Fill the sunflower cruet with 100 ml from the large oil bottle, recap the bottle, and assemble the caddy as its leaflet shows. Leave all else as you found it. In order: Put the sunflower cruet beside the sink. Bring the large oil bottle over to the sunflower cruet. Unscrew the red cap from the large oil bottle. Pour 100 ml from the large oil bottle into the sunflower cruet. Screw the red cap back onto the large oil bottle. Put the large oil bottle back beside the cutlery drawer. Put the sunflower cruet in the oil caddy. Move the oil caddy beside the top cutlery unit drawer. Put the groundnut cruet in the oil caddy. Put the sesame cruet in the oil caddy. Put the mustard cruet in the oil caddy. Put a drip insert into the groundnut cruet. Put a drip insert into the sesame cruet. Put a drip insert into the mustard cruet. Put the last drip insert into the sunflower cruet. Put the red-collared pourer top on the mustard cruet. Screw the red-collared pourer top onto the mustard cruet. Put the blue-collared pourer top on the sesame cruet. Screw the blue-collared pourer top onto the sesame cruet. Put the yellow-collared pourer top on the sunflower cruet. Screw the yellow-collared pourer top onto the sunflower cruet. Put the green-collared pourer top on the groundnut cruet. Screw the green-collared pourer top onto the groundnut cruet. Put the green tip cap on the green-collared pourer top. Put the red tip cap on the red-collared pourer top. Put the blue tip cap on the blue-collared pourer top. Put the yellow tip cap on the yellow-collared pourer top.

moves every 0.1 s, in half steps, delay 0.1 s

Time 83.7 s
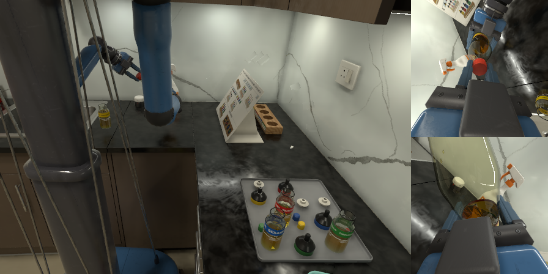C529 R443614579460512591557426535077e462587448 L422589558562567541452574452032e362584466

L501502498
hold
hold
hold
hold
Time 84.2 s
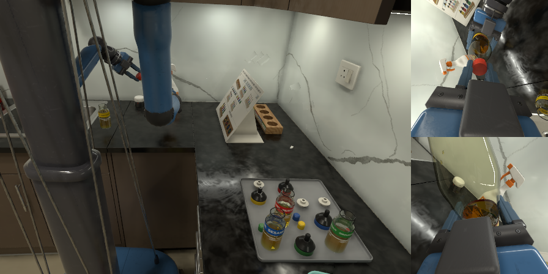C529 R443614579460512591557426535077e462587448 L422589558562567541452574452031e362584466

L501500498504504502520
hold
R498502499
hold
hold
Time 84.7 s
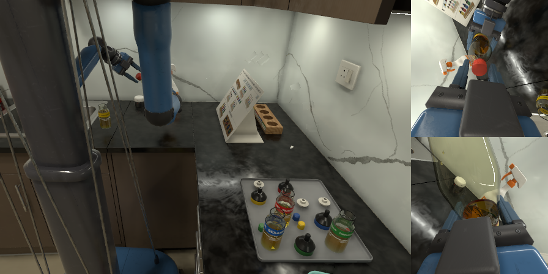C529 R442615579458514590556426538077e463587449 L422589558562567541452574453051e362584465

R500498500501500498500
L497496496500500500500
L481486488496496500500
L462480478490490497500
L445502479477468493500
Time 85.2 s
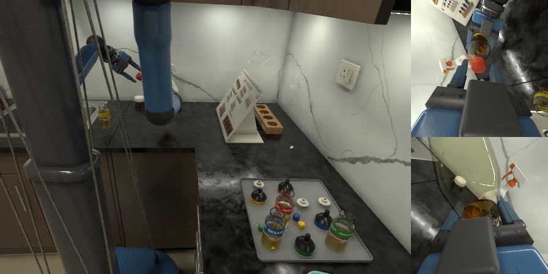C529 R442615579458514590556426538077e463587449 L419587557561567541453573451051e362584465

R502494501 L436530486463446488505
R518484518501506503500 L438540489458436486500
R538472539498510508500 L446540491459434484515
R554464557497512510500 L450540493462432483500
R566456565497514510500 L451538495463430484511
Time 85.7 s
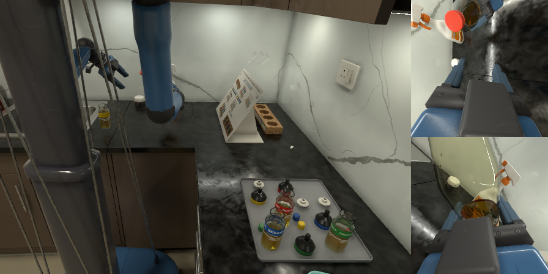C529 R450610587463513592562430535077e464586455 L401597553545576546506549413066e357586456

R573452564497516510500 L454536495468428484500
R574448562500518509500 L453538492471426483510
R575446556503516508500 L451536491474426480500
R577444552504516506500 L449536490476426481504
R579442549504516502500 L446540491480424481500
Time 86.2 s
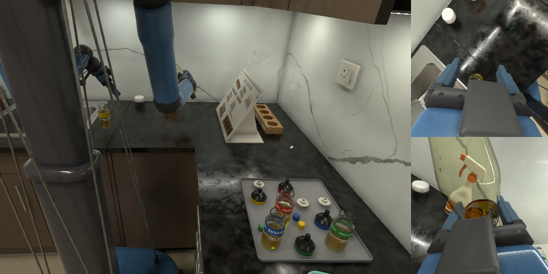C529 R469597603475511596572436526077e467583467 L389606551528583548565521427090e356587451

R580442545503516499500 L448542492483426480500
R582442541505516498500 L453540492488436485500
R582440537506516496500 L459536493492448489500
R582438532506516496500 L472534493496466491500
R584436529506516496500 L487530495498484495500
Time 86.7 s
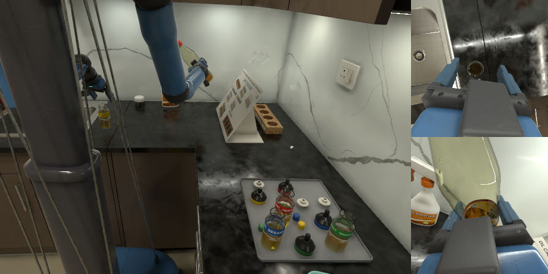C529 R492582615489507599574434513077e473578479 L377617550511586549597502476090e355587445

R584434524505516494500 L495516497499494497500
R584434520505516494500 L498504499500498500500
R585434518507516495500
R588434513507516495500
R589436505506516492500
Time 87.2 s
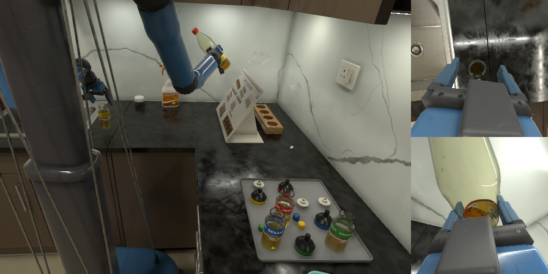C529 R516564621505502600572431498077e481571488 L375621549510586549598500481090e354587444

R590440498506516492500
R594452487505518494500
R598466473503518495500
R598480465502516496500
R598492457501516498500
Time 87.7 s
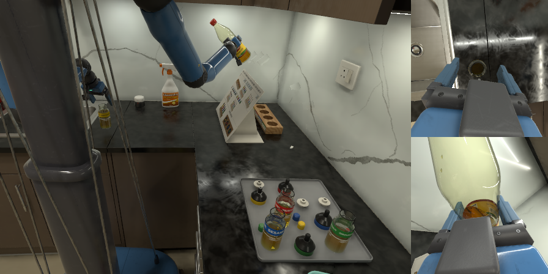C529 R545552617522497598567428483077e492565492 L375621550510586549598500480090e354587444

R596502452502516501500
R594506447501516503500
R590512442502516505500
R580516444501516507500
R548510463500510504500
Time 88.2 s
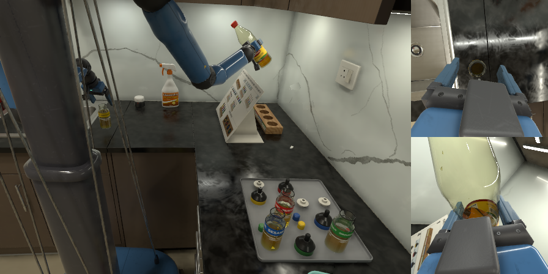C529 R569554604535497594567430473077e498565487 L376621549510586549598500480090e354587444

hold
hold
hold
hold
hold
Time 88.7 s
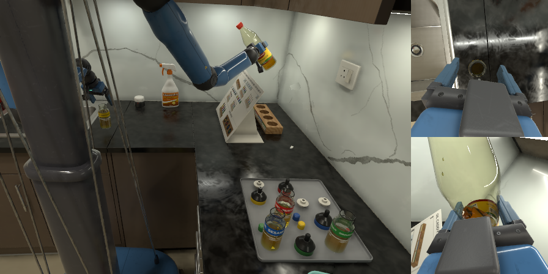C529 R573556601538498592567431471077e500566486 L375621550510586549598500481090e354587444

hold
R498496499
hold
hold
hold
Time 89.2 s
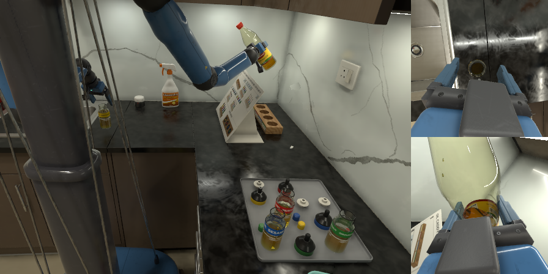C529 R573556601538498593567431471077e499566486 L376621549510586549598500480090e354587444

hold
hold
hold
hold
hold
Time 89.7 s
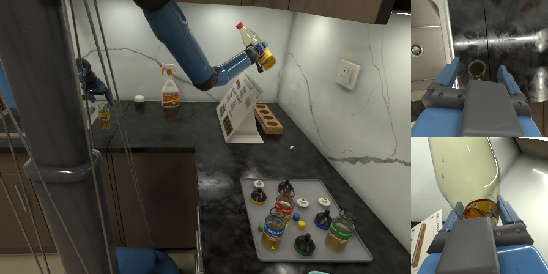C529 R573555601538498593567431471077e499566486 L376621549510586549598500480090e354587444

hold
hold
R538514456503510508500
R578530416504518515500
R588538410503520517500
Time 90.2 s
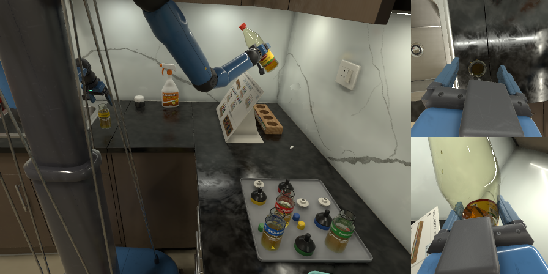C529 R581559593544500590569436466077e501568482 L375621550510586549598500480090e354587444

R581534420503520517500
R572538424501520516500
R566538426500520518500
R561540423500520518500
R560540421500522518500
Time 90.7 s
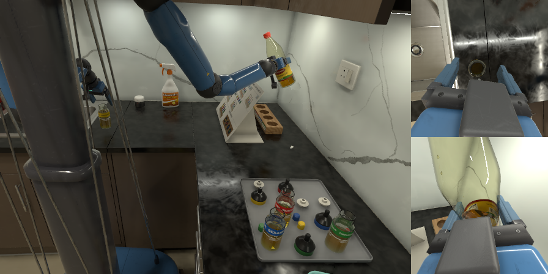C529 R600569573558507581571448453077e503569475 L376621549510586549598500480090e354587444

R557542417502522519500
R557540414503522517500
R550544413504524518500
R545546415505524521500
R536548420505524521500
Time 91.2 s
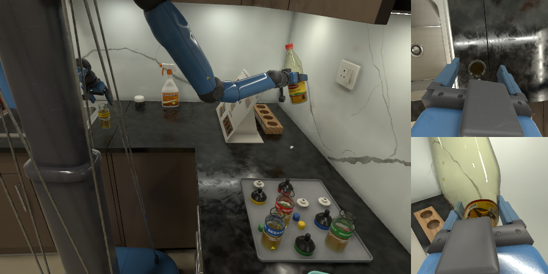C529 R615583550572518567568463437077e505571468 L376620549510586549598500480090e354587444

R530546423505526521500
R524550425508526520500
R523550424507528517500
R519552418505528516500
R517550412504530513500
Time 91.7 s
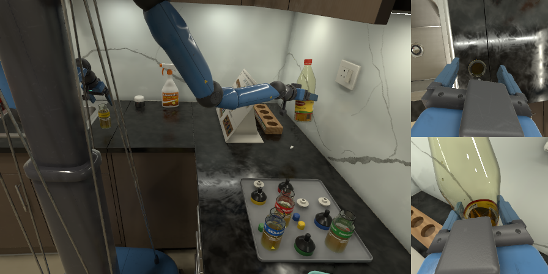C529 R623597528582529549555479419077e504573463 L376621549510586549598500480090e354587444

R515550409502532510500
R512546405501534507500
R507544403503534504500
R501540400504534500500
R498532401506532496500
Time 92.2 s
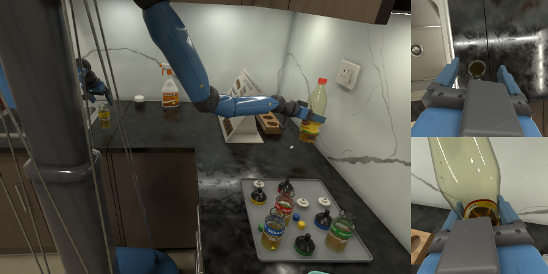C529 R627611502591534523529485405077e501576458 L376621549510586549598500480090e354587444

R497528400508532493500
R494520405511530488500
R491514415514526485500
R489512432516518486500
R489514450515512488500
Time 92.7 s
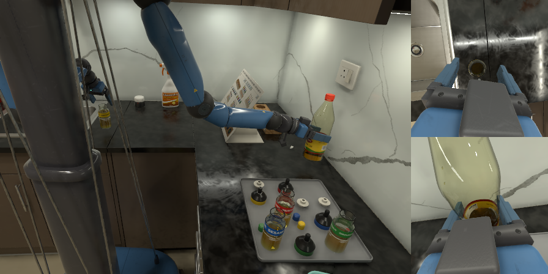C529 R625618476597524500502494400077e496579452 L376620549510586549598500480090e354587444

R493516474510508494500
R497518492
R499514502
R499508502
hold
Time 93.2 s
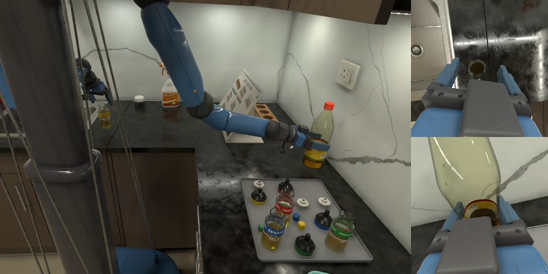C529 R624623472598520497497500400077e497579451 L376621549510586549598500480090e354587444

R499500497
hold
R498498499
hold
hold
